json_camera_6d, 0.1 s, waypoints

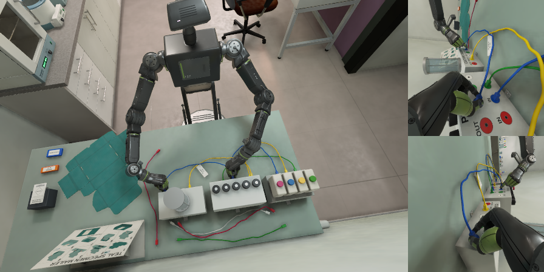R -231 312 1113, 26 87 43, 95 -31 5, 0, tips 18 37 123, 17 58 125, 7 45 63, -10 43 56, -22 42 51. L 162 224 1059, 11 92 39, 99 -9 -5, 0, tips 18 -39 124, 16 -60 126, 7 -45 63, -10 -43 56, -22 -42 50. Base. Camera 1175, -7 -42 -91
{"right": {"position": [-0.231, 0.312, 1.113], "rotation": [-0.178, -0.392, 0.903, 0.950, -0.307, 0.054], "gripper": 0.000, "thumb": [0.018, 0.037, 0.123], "index": [0.017, 0.058, 0.125], "middle": [0.007, 0.045, 0.063], "ring": [-0.010, 0.043, 0.056], "little": [-0.022, 0.042, 0.051]}, "left": {"position": [0.162, 0.224, 1.059], "rotation": [0.008, -0.392, 0.920, 0.994, -0.095, -0.050], "gripper": 0.000, "thumb": [0.018, -0.039, 0.124], "index": [0.016, -0.060, 0.126], "middle": [0.007, -0.045, 0.063], "ring": [-0.010, -0.043, 0.056], "little": [-0.022, -0.042, 0.050]}, "base": [0.000, 0.000, 0.000]}

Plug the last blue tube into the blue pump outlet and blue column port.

{"right": {"position": [-0.232, 0.324, 1.107], "rotation": [-0.167, -0.383, 0.908, 0.954, -0.295, 0.051], "gripper": 0.000, "thumb": [0.018, 0.064, 0.111], "index": [0.022, 0.029, 0.110], "middle": [0.006, 0.045, 0.063], "ring": [-0.010, 0.043, 0.055], "little": [-0.022, 0.042, 0.051]}, "left": {"position": [0.171, 0.235, 1.056], "rotation": [-0.003, -0.379, 0.925, 0.992, -0.118, -0.045], "gripper": 0.001, "thumb": [0.020, -0.069, 0.109], "index": [0.022, -0.027, 0.109], "middle": [0.007, -0.045, 0.063], "ring": [-0.011, -0.043, 0.056], "little": [-0.021, -0.042, 0.051]}, "base": [0.000, 0.000, 0.001]}
